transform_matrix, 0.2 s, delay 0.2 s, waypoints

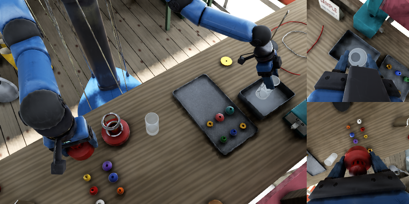R 689 -77 295, 0 0 -100, 1 -100 0, 70. L 582 677 128, 42 39 -82, 68 -74 0, 53. Base. Camera 931 72 878, -47 13 -87, 30 95 -2
right matrix: 1.000 0.006 -0.002 0.689 0.006 -1.000 -0.002 -0.077 -0.002 0.002 -1.000 0.295; gripper: 0.070
left matrix: 0.604 0.677 0.421 0.582 0.557 -0.736 0.385 0.677 0.571 0.002 -0.821 0.128; gripper: 0.053
base: 0.000 0.000 0.000

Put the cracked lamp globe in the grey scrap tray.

right matrix: 1.000 0.006 -0.002 0.688 0.006 -1.000 -0.002 -0.078 -0.002 0.002 -1.000 0.296; gripper: 0.062
left matrix: 0.605 0.675 0.423 0.582 0.554 -0.738 0.385 0.677 0.572 0.002 -0.821 0.114; gripper: 0.076
